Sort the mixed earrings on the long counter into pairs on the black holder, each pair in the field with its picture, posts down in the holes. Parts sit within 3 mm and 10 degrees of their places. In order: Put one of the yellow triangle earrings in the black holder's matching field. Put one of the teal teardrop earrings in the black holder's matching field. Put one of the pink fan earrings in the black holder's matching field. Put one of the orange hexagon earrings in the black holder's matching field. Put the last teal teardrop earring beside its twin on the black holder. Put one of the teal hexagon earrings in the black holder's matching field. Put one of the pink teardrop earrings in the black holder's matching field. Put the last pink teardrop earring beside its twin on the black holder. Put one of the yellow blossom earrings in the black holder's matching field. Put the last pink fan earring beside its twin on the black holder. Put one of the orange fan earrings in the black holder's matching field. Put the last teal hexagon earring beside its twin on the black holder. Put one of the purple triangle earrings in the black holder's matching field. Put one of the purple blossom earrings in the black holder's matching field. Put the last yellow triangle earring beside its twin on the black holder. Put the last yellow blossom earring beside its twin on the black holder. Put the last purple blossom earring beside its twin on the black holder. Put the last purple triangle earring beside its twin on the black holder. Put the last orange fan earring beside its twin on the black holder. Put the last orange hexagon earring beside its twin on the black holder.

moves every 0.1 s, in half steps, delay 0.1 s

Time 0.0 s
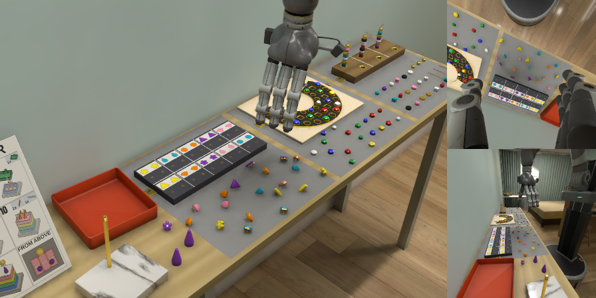C536 R540675533500600500462500408152t500408676i530590678m500590678r470590678e614551497

hold
Ri500503499r500503499
Ri500513494r500513494
Ri500520490r500520490
Ri500528482r500528482
Ri500522485r500522485
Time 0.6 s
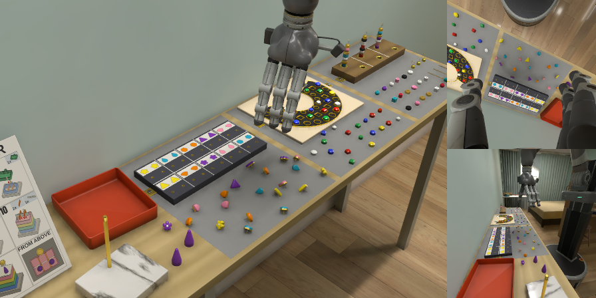C536 R540675533500600500462500408152t500408676i530605671m500590678r470605671e614551497

Ri500515489r500515489
Ri500507494r500507494
hold
Rt500501500i500501499m500499500r500501499
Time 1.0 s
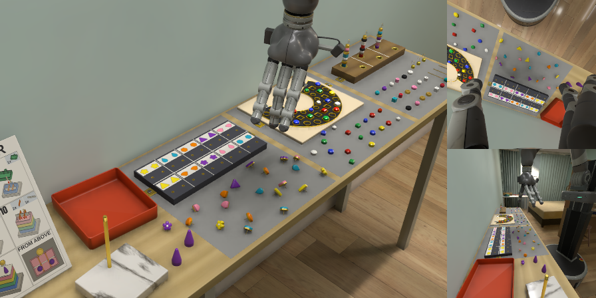C536 R540675533500600500462500408152t500407676i530623659m500590678r470623659e614551497

R504500500t500509500m500491500
R510502501500502500500t500512500m500488500
R530506503500508500500t500511500m500489500
R557510507500514500500t500509499m500490499
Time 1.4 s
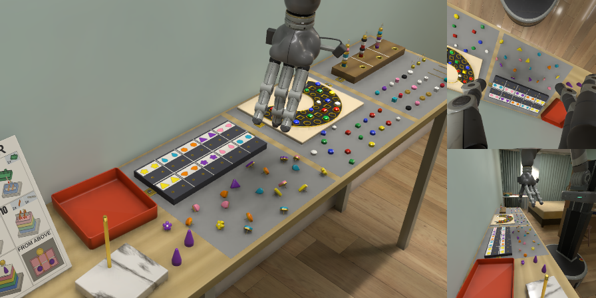C536 R542675533500600500461500408140t500417677i530622659m500580679r470622659e615550497

R581514509500520500500t500508499m500489499
R599518510500524500500t500507499m500489499
R607522511500526500500t500506500m500488500
R609522511500528500500t500507500m500494500
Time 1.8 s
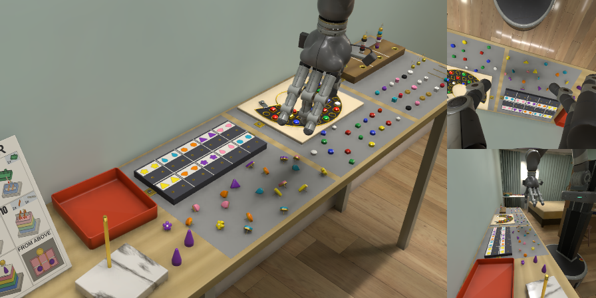C536 R561679535500600500446500416118t500426676i530622659m500567678r470622659e623546495

R599518510500526498500t500508500m500494500
R585516509500520498500t500509500m500496500
R559512505500514500500t500509500
R532506503500508500500t500501500i500502498m500492500r500502498
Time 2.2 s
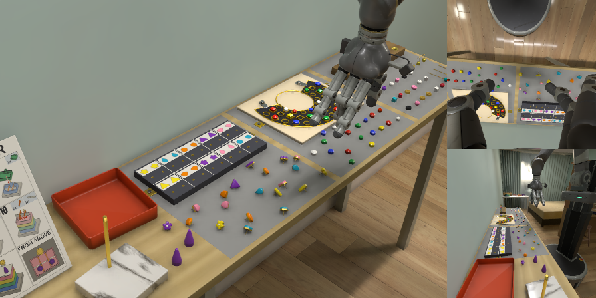C536 R582683538499600500432500427103t500434676i530622659m500560678r470622659e632542494

R512502501500504498500t500511501i500499501m500476499r500499501
R502500502t500502500i500502498m500500501r500502498
Rt500503499m500506500
Rt500500499
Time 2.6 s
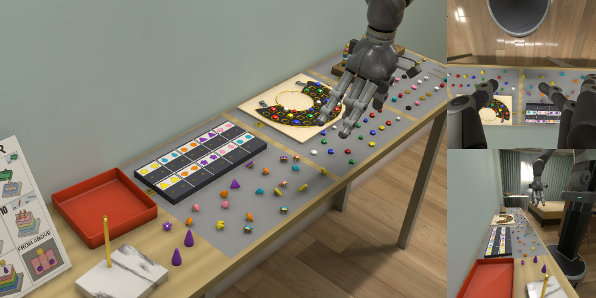C536 R584683538500600500430500429086t500440676i530622660m500549678r470622660e634541493

Ri500504496r500504496
B500500503
Rm500501500 B500500510
Ri500504496r500504496 B500500520
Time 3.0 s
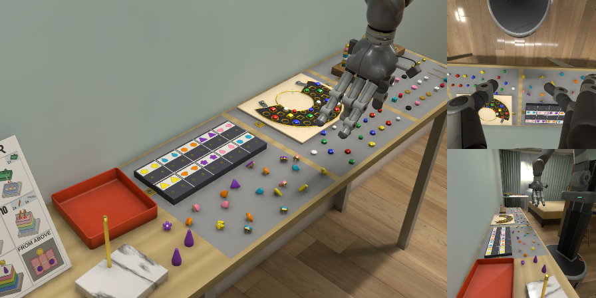C536 R584683537500600500430500428094t500440676i530622659m500557678r470622659e634541493

R500500498 B500500531
R498500498 B500500541
Ri500503497r500503497 B500500549
R500500498 B500500556
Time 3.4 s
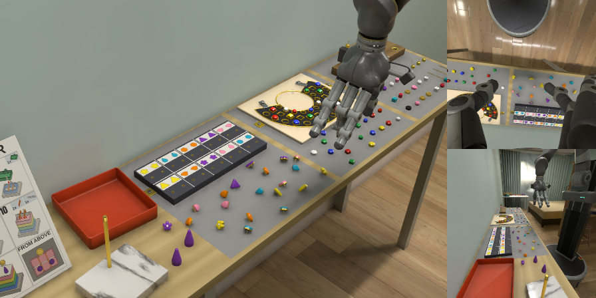C536 R577683527500600500438500421094t500440676i530622659m500558678r470622659e632541489

B500500562
Ri500503497r500503497 B500500568
B500500572
R500500500500498500500 B500500575
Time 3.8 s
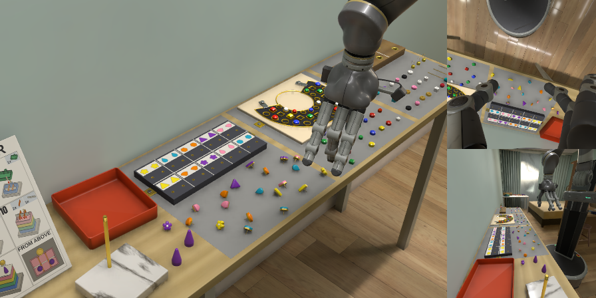C536 R567683506500600500455500411094t500440676i530621660m500558678r470621660e628541481

Ri500503497r500503497 B500500577
B500500578
B500500577
Ri500503497r500503497 B500500574
